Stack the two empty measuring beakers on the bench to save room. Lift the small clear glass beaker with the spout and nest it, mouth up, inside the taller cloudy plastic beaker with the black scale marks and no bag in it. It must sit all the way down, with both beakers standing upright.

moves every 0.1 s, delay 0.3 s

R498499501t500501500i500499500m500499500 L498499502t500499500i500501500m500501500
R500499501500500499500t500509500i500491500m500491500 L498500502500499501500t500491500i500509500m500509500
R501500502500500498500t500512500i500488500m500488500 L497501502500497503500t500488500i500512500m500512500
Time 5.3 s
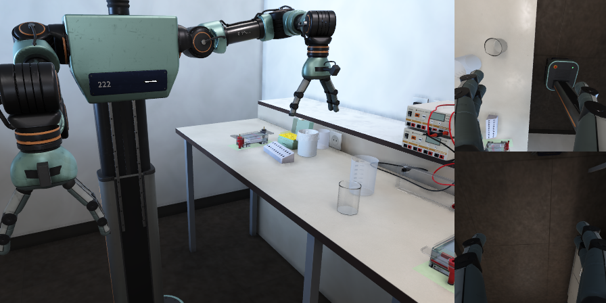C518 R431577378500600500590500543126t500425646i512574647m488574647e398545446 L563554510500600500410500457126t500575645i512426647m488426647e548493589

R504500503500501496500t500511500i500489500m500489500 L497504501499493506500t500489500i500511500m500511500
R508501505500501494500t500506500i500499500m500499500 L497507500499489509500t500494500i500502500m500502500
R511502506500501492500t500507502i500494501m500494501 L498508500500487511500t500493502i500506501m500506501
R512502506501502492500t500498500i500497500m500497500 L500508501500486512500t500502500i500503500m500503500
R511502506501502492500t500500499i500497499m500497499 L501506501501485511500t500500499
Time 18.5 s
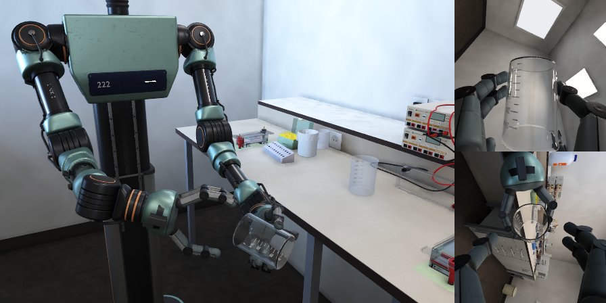C518 R499589403596528501528404509092t500445646i512555647m488555647e401569471 L520595397502482402534407517062t500542645i512463647m488463647e489577523

R512503502i500495500m500495500
R507501501i500495500m500495500
Ri500495500m500495500
Ri500495500m500495500
Ri500495500m500495500
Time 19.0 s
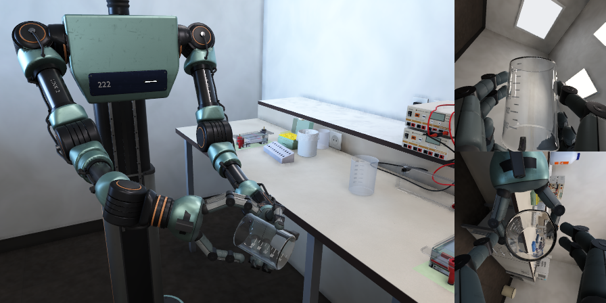C518 R509592403596528501528404509088t500443646i512549647m488549647e407563468 L520595397502482402534407517062t500542645i512463647m488463647e489577523

R499499502i500495500m500495500
Ri500495500m500495500
Ri500495500m500495500
Ri500495500m500495500
Ri500495500m500501500
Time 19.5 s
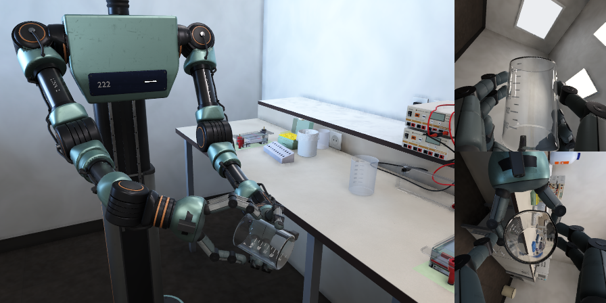C518 R510592403596528501528404509082t500443646i512542647m488542647e407563468 L520595397502482402534407517062t500542645i512463647m488463647e489577523

Rt500508500i500499500m500499500
Rt500512500i500497500m500496500
Rt500515500i500494499m500493499
Rt500513500i500492499m500491499
hold
Rt500510499i500489499m500488499 Lt500492499i500508499m500508499
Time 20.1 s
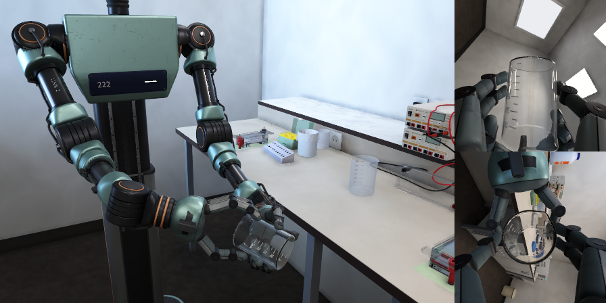C518 R510592403596528501528404509069t500453646i512538647m488539647e407563468 L520595397502482402533407517062t500542645i512463647m488462647e489577523

R498498501i500488499 L499497501t500498500i500502500m500502500
L499497501500500500500t500501500i500499500m500499500
L499497501t500503500i500498500m500498500
R499499502t500510499 Lt500504500i500497500m500498500
Rt500511499i500490499 Lt500505500i500496500m500496500
L499499502t500512500i500486499m500487499
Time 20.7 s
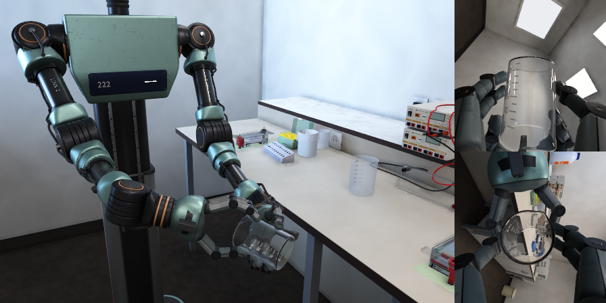C518 R509592403596528501528404509063t500456646i512536647m488537647e407563468 L520595397502482402533407517066t500543645i512460647m488459647e489577523

L499499505t500519500i500476498m500476498
L499500510t500524500i500474499m500474499
L499502520t500514500i500483499m500483499
L499505530t500509499i500493500m500493500
L499506538500499500500
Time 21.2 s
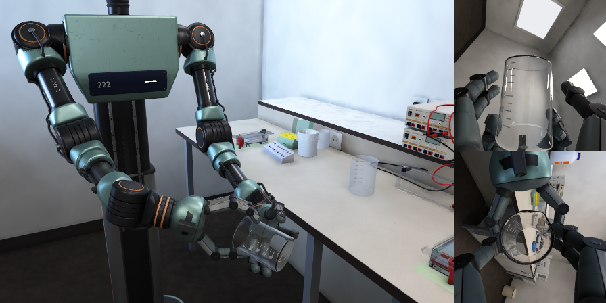C518 R510592403596528501528404509063t500455646i512535647m488536647e407563468 L520595399502482402533407517108t500562646i512438647m488438646e488578525

L502505543499498502500t500501500i500501501m500501501
L508505548497495505500i500501500
R498498501 L515505550496492507500i500501500m500501500
R497497502500499500500 L521504550495490509500
R495496505500498500500 L524503548494488511500
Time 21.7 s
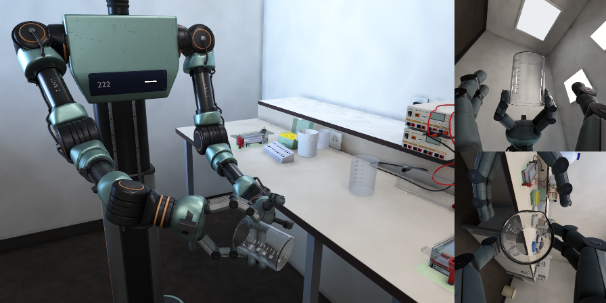C518 R510592404596528501528404509063t500455646i512535647m488536647e407563468 L522598419506481402536409520122t500570645i512431647m488431647e485585544

R491493510499495502500 L525503547494487512500
R486490515499492503500 L525503546494487512500
R482488518500490504500 L525503545494487512500
R480487520500488504500 L525503545494487512500
R480486520500488504500 L526503546493486513500
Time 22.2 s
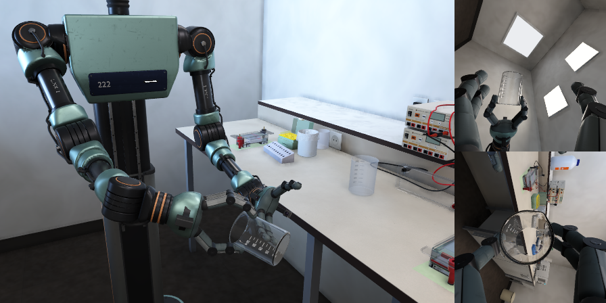C518 R506589407595530507530405512063t500455646i512535647m488536647e406565469 L535601444530476407547419536121t500570646i512432647m488432646e483587565

R480486521500488505500 L527504546493486513500
R481486521500488505500 L526504545494486512500
R481486520500488504500 L526504545494487512500
R482487519500488504500 L526504545494487512500
R484488518500489504500 L525504544494487512500
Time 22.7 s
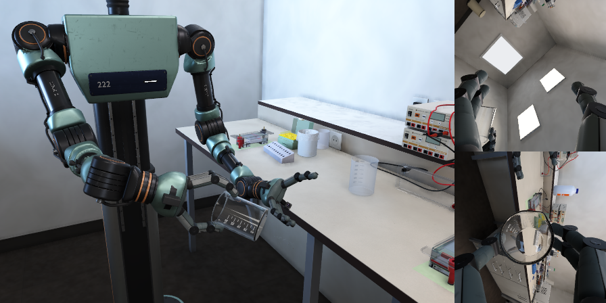C518 R496583418588539526535408518063t500455646i512535647m488536647e403568471 L550603468555477420553436555121t500570646i512432647m488432646e484585580

R487490514500492503500 L526504545494486512500
R490493510500494502500 L526504545494486512500
R494496506 L526504544494487512500
R497498503500498500500 L527505545494486512500
L527505545494486512500
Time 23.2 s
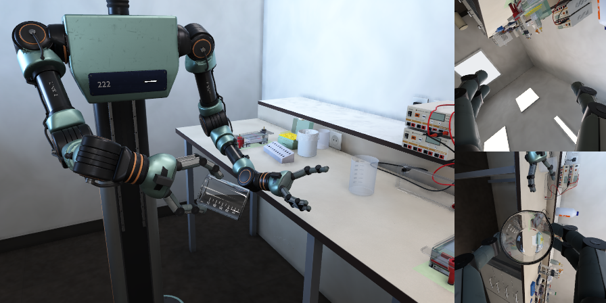C518 R489579426580544540537410524063t500455646i512535647m488536647e403568470 L565606492576484437550453573121t500570646i512432647m488432646e487581592

L526505545494486513500
L526505545494487513500
L526505545494487512500
L526505545494487512500
L527506546494486512500
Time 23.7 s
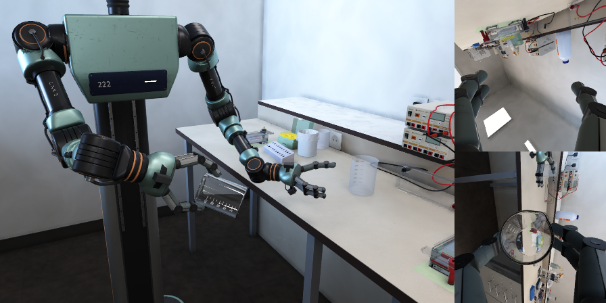C518 R489578427579544542537410525063t500455646i512535647m488536647e403568470 L580610516591498458540472587121t500570646i512432647m488432646e497572604

L526506544494487512500
L526506545495487512500
L527505545495486512500
L526505543495487512500
L523505538495488511500
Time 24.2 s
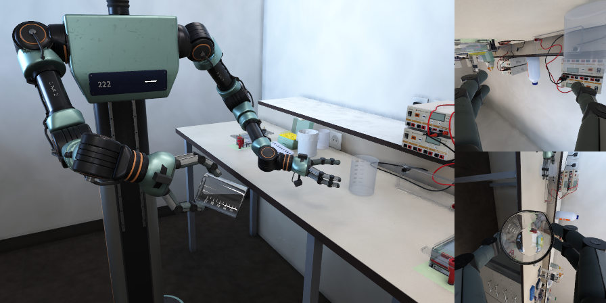C518 R489578427579544542537410525063t500455646i512535647m488536647e403568470 L594614540596515479523489597121t500570646i512432647m488432646e511558612

L518504532496490509500
L512502523497493506500
L506500513498496503500
L502499506
hold
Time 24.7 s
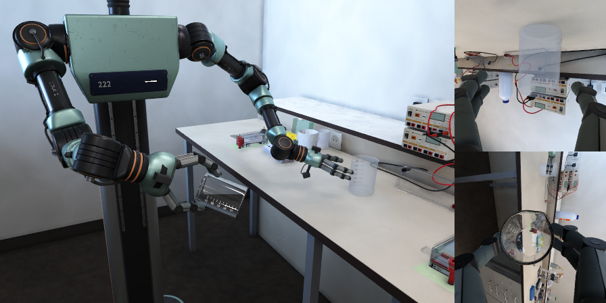C518 R489578427579544542537410525063t500455646i512535647m488536647e403568470 L606617558595531495506499600121t500570646i512432647m488432646e525543613

hold
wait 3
L498499500
hold
hold
Li500501500m500501500
